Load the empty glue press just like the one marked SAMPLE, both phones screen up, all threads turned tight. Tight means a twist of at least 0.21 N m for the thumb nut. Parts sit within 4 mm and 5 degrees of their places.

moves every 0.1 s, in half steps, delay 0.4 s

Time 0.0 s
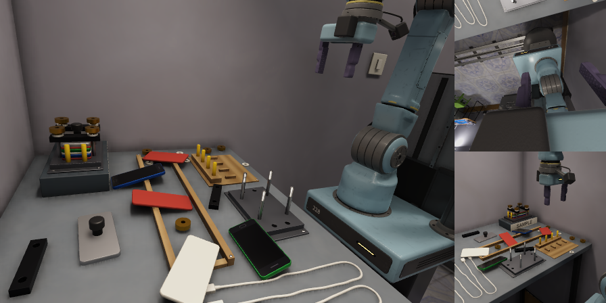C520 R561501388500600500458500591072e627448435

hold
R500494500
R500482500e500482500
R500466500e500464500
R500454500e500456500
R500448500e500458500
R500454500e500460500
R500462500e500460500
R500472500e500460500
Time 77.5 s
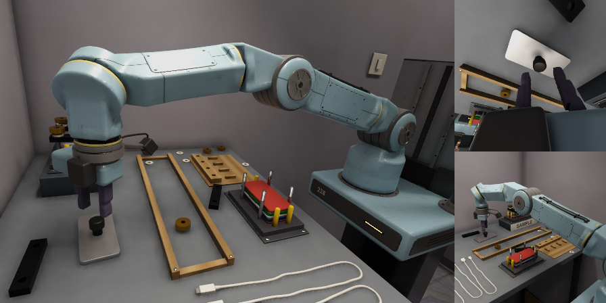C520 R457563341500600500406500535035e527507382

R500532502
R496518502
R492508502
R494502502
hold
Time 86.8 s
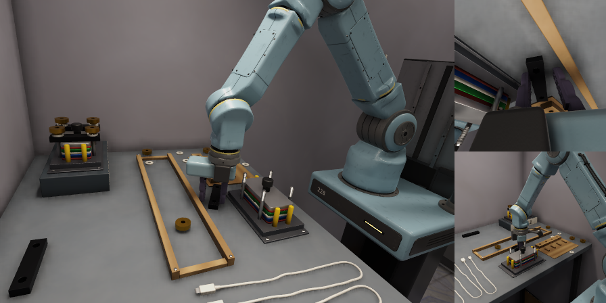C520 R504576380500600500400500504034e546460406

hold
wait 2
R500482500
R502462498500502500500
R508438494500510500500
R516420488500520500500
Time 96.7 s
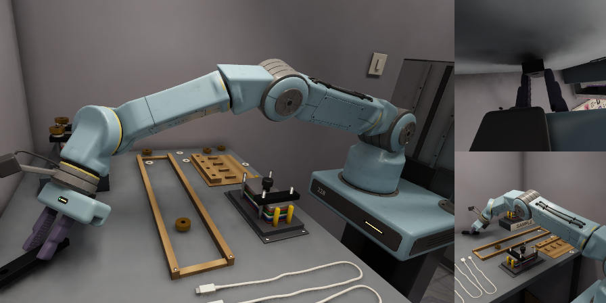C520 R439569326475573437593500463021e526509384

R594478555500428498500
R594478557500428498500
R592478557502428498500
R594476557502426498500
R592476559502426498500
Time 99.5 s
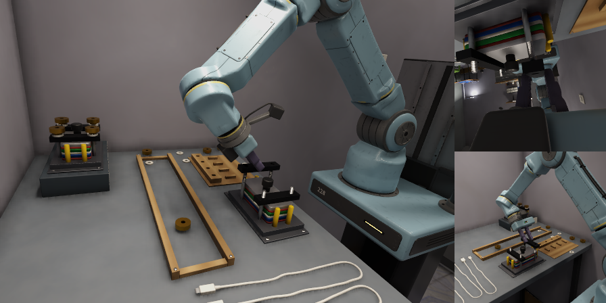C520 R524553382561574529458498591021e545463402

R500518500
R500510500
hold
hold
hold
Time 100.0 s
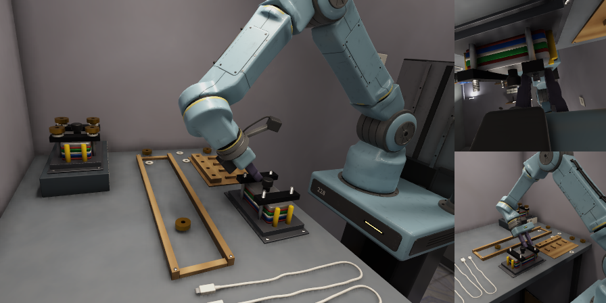C520 R524559382561574529458498591021e542466401

R500500500500500500510
R500500500500500500507
hold
hold
R500498498
R502496496
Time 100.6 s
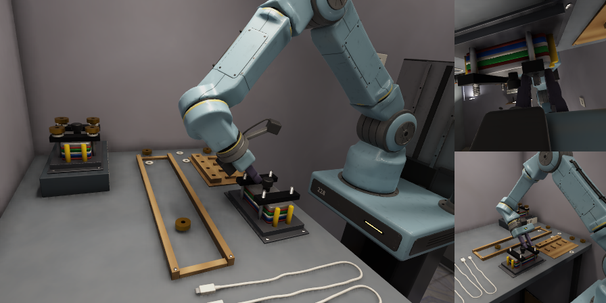C520 R524560382561574529458498591022e542467401

R502486496
R502468498
R500458516496500506500
R500460546492500516500
R501478574488500524500
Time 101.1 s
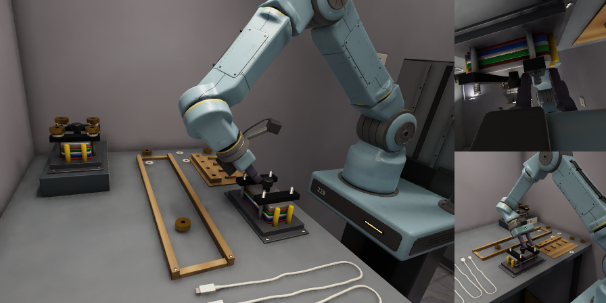C520 R524560381561574529458498591028e542466400

R501506590486500530500
R499528598484500534503
R499534598484500536500
R499536598484500536500
R499536594484500536500
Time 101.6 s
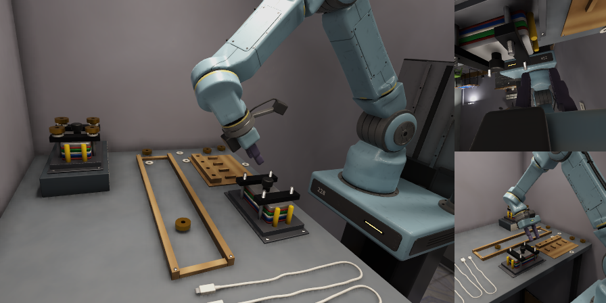C520 R524552390552582525458499591028e550456408

R497536596484500536500
R499534596484500536500
R499536582488498530500
R500536554492498520500
R498530526496500512500
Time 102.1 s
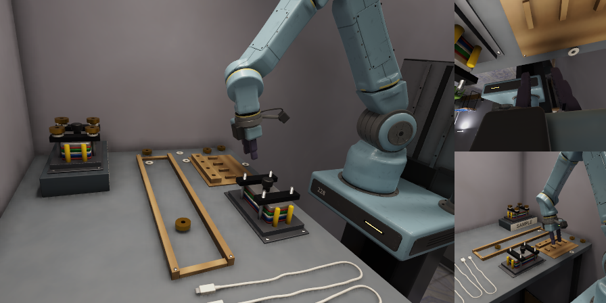C520 R524561417523597510459500591031e560446424

R498516510
hold
hold
hold
R500500500
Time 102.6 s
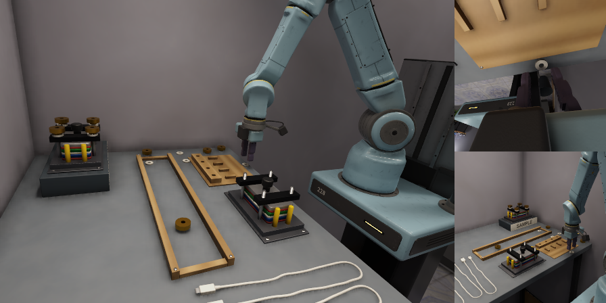C520 R523570435500600500458500591031e560446437

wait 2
R500512500
R500522502
R500524502
R500520502
R498512506
R494504508
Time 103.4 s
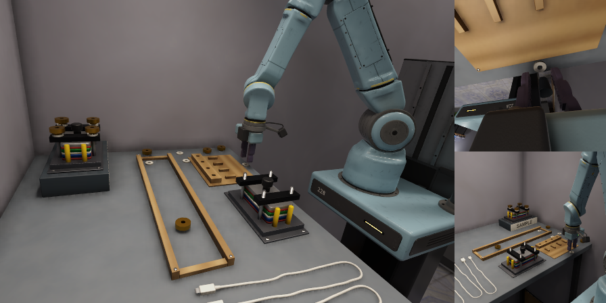C520 R523572436500600500458500591031e559447437

R496500506
hold
hold
R500500500500500500481
hold
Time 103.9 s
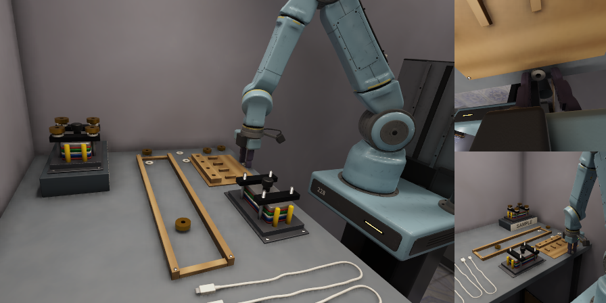C520 R523576437500600500458500591031e555450438

hold
hold
hold
hold
hold
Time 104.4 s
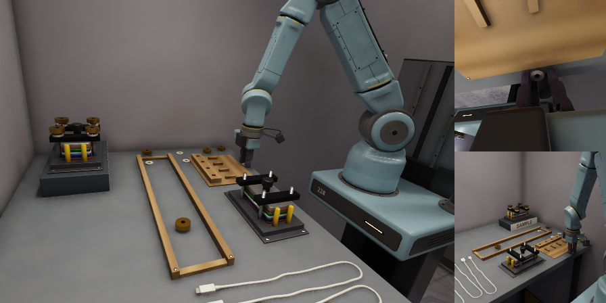C520 R522576437500600500458500591021e555450438

hold
R500488500
R500474496
R498460468
R492452436
R491454412
R489460402
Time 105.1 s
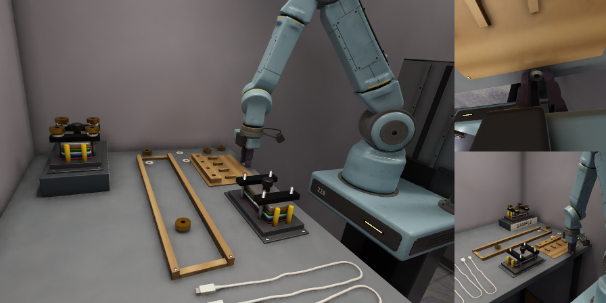C520 R522575437500600500458500591020e555449438

R489464396
R489464398
R489464398
R489464398
R489464398
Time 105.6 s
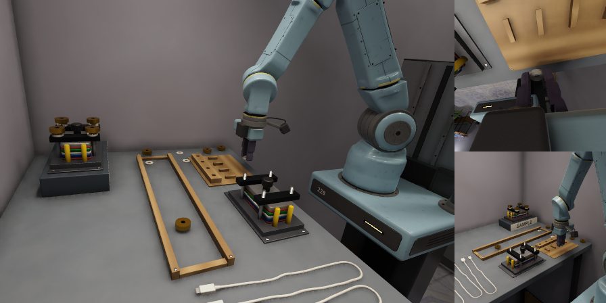C520 R521564419500600500458499591020e564444428

R489468402
R493488424
R494506450
R496508476
hold
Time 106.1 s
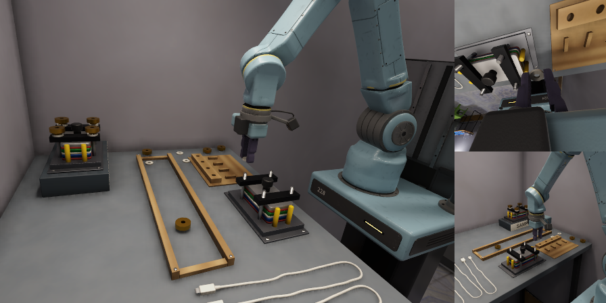C520 R518553391500600500458500591020e568442415

hold
hold
hold
hold
hold
